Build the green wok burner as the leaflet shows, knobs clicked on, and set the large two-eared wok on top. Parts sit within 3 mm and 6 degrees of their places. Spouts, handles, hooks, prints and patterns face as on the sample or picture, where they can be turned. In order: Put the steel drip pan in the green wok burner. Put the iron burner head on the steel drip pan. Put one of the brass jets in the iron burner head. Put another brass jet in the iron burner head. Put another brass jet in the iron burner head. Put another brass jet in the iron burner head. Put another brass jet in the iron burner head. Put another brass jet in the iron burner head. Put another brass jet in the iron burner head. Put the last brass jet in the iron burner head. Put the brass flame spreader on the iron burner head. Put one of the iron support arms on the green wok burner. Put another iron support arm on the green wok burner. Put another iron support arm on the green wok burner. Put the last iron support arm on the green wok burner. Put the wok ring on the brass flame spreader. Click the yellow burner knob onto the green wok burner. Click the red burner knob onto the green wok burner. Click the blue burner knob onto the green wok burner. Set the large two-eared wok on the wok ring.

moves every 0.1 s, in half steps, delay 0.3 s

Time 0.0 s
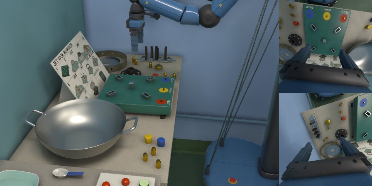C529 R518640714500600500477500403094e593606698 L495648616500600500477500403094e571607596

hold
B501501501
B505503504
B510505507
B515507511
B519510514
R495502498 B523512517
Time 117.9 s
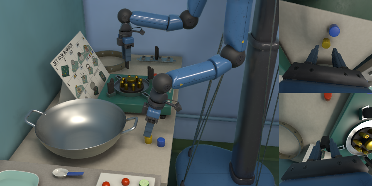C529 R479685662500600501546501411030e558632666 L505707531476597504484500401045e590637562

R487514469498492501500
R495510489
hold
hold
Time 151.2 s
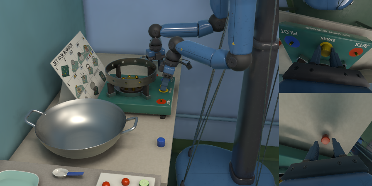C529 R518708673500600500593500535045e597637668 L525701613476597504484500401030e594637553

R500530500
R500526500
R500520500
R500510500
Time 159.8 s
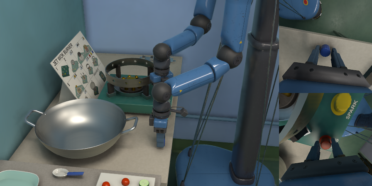C529 R521701586500600500593500535039e572633647 L518716525500600500484500401033e587637560

R501496502 L500498500
R501482502 L500484500
R502468504 L501466502
R513458518500508500500 L502444513
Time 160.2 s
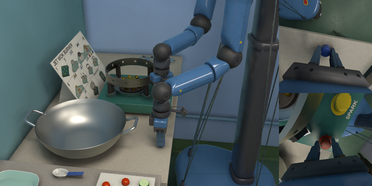C529 R521701586500600500593500535039e572633647 L518716525500600500484500401031e587637560

R529456537500518500500 L503428530
R545470560500528500500 L509434558
R557486579500536500500 L510448582
R557494588500542500500 L511458595
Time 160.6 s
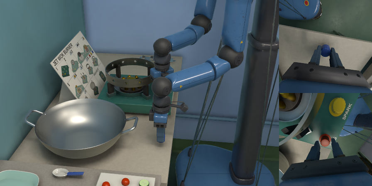C529 R523694587500600500594500533039e573634649 L518708526500600500484500401031e589637561

R548496592500546500500 L511464599
R532496596500550500500 L512470601
R516494599502552499500 L510476602
R499494601502554499500 L510480602
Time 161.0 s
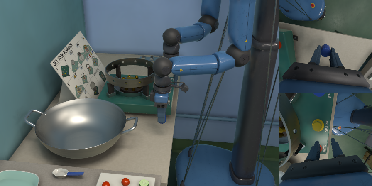C529 R534690603500600500600500507039e585637664 L520696542500600499484499401031e597637563

R483494600500556500500 L510484602
R471494599500556500500 L511490604
R463494596502554499500 L510492606
R458494595502554499500 L512496606
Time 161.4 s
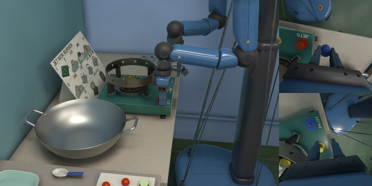C529 R538688626500600500595500468039e599636677 L522690565500600499484499401031e602636559

R453492595503554501500 L512498606
R452492593503552501500 L509500605
R450494594503552501500 L510502606
R451494596502554499500 L510504606
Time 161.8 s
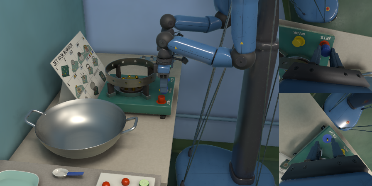C529 R531687647500600499572499431039e605636674 L525688588500600499484499401031e598637556

R451494596502554499500 L512504606
R450494594503552501500 L512504606
R452492593503552501500 L511506604
R455492589500550500500 L509512596
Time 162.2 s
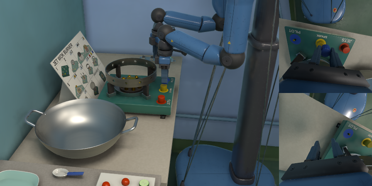C529 R520685668500600499538499408039e599637668 L527688611500600499484499401031e588637560

R459496580500544500500 L508520583
R473508554503530501500 L506528553
R486516525503514501500 L504530521
R495512507 L502520504
